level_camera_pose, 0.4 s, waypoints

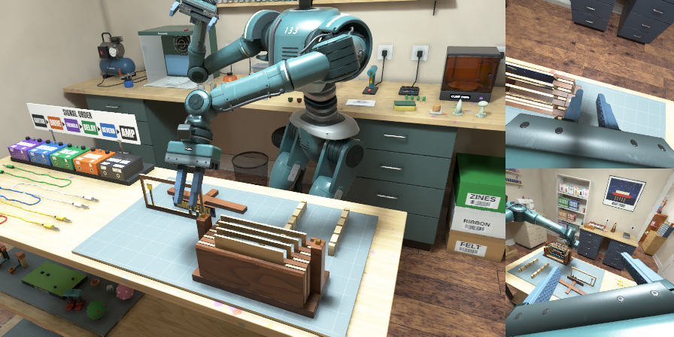R -197 100 1227, -13 23 -97, -91 -41 3, 110. L -169 414 677, -21 82 -53, -93 1 38, 26. Base. Camera 1402, -3 46 89, 100 6 0
R451525557487523403409459503110 L458604419479582447407501538026 B500500500

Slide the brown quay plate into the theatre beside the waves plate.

L449604432455582465439501579026
